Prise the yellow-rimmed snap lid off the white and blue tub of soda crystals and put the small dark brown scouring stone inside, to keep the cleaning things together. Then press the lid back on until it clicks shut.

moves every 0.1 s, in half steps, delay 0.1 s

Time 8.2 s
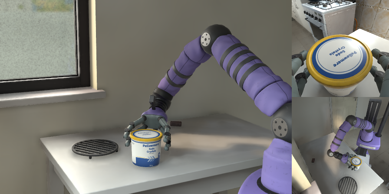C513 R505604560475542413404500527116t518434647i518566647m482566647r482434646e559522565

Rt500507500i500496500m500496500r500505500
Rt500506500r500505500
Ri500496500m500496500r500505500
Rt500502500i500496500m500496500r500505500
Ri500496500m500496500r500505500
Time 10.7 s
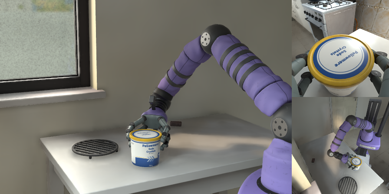C513 R505604559475543413404500527097t518443647i518556647m482553647r482449647e559522565

Rt500524499i500464497m500461494r500537494
Ri500464496m500460494r500538494
R500496502i500463496
hold
Rt500517500i500472499m500469497r500529497
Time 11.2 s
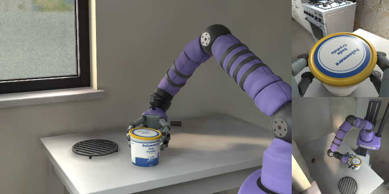C513 R505604559475543413404500527091t518446647i518554647m482552647r482450646e559522565

Rt500506500i500490500m500489500r500510500
Rt500499500i500501500m500501500r500499500
Rt500499500i500501500m500501500r500499500
Rt500499500i500501500m500501500r500498500
Rt500498500i500501500m500501500r500498500
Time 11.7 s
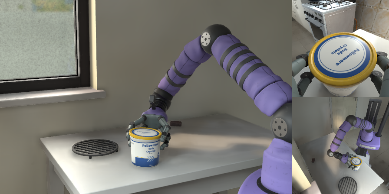C513 R505603560475542413404500527096t518444646i518557647m482555647r482448646e559522565

Rt500495500i500505500m500505500r500493500
Rt501489500i500513500m500512500r500486500
Rt501491500i500511500
Ri500505500m500507500
Rt500499500i500499500m500502500
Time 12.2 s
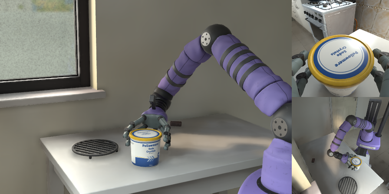C513 R505603560475542413404500527119t518433646i518568647m482566647r482435647e559522565

hold
hold
hold
R500498498502500500500
R500492498511502494500
